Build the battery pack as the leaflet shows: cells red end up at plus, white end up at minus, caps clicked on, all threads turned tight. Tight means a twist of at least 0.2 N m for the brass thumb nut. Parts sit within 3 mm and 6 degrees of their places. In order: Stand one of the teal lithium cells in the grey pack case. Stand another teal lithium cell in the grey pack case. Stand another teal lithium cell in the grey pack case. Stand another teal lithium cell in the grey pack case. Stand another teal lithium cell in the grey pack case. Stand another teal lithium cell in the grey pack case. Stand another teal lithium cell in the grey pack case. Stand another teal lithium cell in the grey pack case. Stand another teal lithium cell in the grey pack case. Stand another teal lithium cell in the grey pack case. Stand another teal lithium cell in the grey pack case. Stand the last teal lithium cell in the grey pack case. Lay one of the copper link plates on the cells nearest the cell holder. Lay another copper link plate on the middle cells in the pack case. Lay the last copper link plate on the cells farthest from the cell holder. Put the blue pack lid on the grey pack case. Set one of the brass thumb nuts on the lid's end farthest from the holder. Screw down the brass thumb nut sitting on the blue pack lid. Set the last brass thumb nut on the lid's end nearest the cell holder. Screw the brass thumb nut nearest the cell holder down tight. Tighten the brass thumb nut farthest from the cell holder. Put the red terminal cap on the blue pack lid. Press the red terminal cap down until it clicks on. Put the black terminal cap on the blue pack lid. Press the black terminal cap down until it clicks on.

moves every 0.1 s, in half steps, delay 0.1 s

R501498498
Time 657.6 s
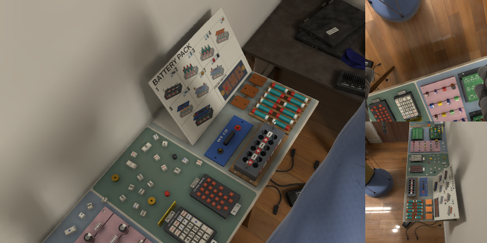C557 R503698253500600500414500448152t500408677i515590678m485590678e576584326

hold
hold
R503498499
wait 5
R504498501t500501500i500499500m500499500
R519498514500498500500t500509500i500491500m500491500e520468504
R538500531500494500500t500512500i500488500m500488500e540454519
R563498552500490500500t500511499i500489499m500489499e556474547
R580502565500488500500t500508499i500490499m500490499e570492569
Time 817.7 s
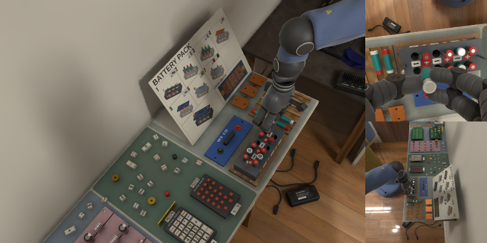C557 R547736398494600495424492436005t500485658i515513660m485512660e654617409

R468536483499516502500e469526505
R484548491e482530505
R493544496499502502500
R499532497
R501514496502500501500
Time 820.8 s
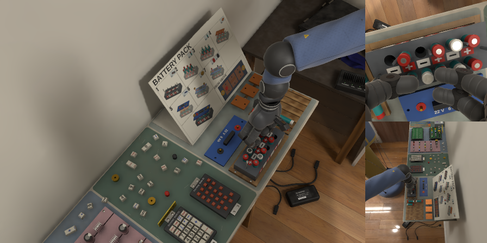C557 R542753396493600495419491442020t500478658i515520660m485520660e648628410

R501464498
R507452504500498500500
R522454516499492502500e531470495
R543466530497488501500
R561482547497484503500
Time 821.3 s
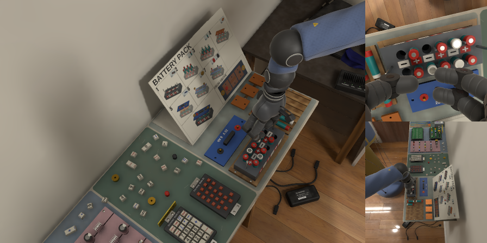C557 R545744399492600495422490439020t500478658i515520660m485520660e652623410

R570496556496480505500
R575504560494478504500e571500487
R573516559495478503500
R567536553497480503500
R554550542499484502500
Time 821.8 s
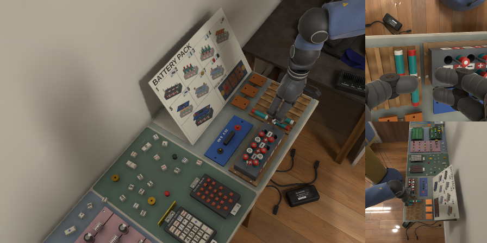C557 R567747416490599487437484424020t500478658i515520660m485520660e674623406

R538556531499490502500
R524548518500494500500
R512536508500496500500
R502520501e497512501
R501506498e496500501
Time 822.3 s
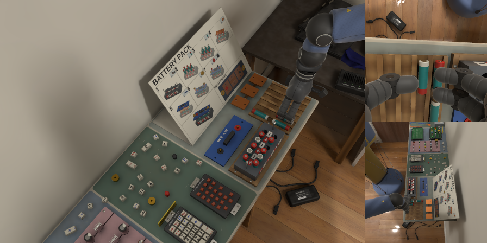C557 R573759421490598485442482421020t500478658i515520660m485520660e677629406

Re500500500
R499496497
hold
R496506499
R497528497500498500500
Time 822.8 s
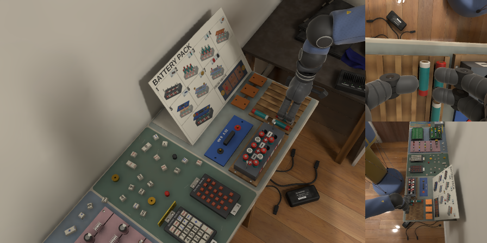C557 R573761421490598486442482421020t500478658i515520660m485520660e676629406

R497538497
R497534497
R499522497
R501508498
hold
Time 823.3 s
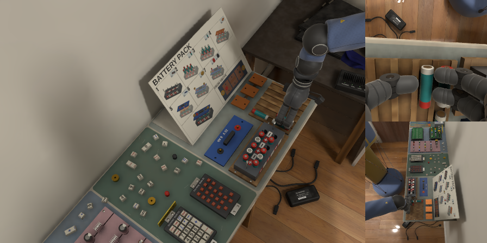C557 R572768421489598485442482420019t500478658i515520659m485520659e674634407

R501500496503500499500
Ri500501501
Rm500501501
hold
Rt500505500i500496501m500496501
hold
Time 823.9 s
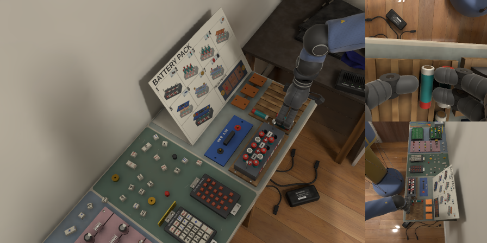C557 R573768421490598486442483420019t500478658i515520659m485520659e674634407

Rt500505500i500496500m500496500
R499500497t500503500i500495500m500495500
Rt500499500i500499500m500499500
Rt500501498i500498499m500498499
Rt500504497i500497498m500497498
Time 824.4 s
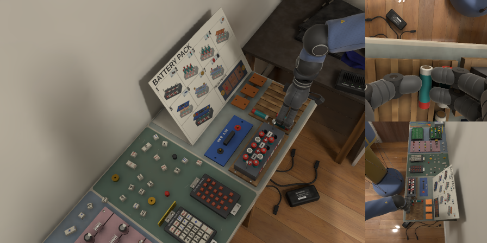C557 R572768421490598486443483420011t500482659i515515660m485515660e674634407

Rt500506497i500497498m500497498
Ri500496498m500496498
hold
R501496498
R501494496
R499478496
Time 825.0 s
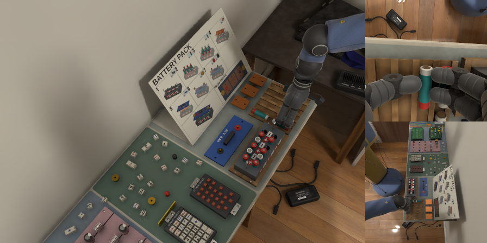C557 R573768421490599486442483420011t500482658i515515659m485515660e674634407

R499452497498502499500e503474499
R496440494488508498500
R492446491473518498500
R491460489459528495500
R489468488449538494500
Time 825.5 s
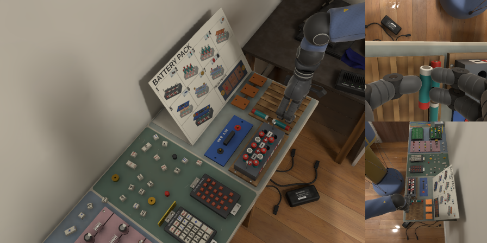C557 R572758420489597477437476426011t500482658i515516659m485515660e675629406

R488474484443542494500
R489478482441544494500
R489480482441544494500e477546507
R490480480440544496500e482534503
R490484478439544495500e494550498
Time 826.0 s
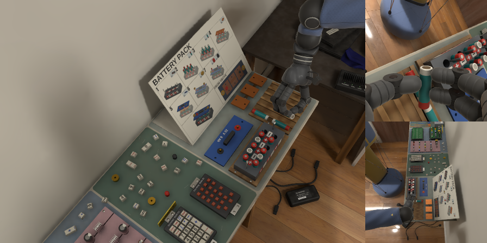C557 R569750415478575438415454475011t500482658i515516659m485515660e670639407

R490486478439544495500
R493494477439544495500
R492492479440544496500e552584475
R493498475445540495500e567574467
R493496477453536497500e575580461
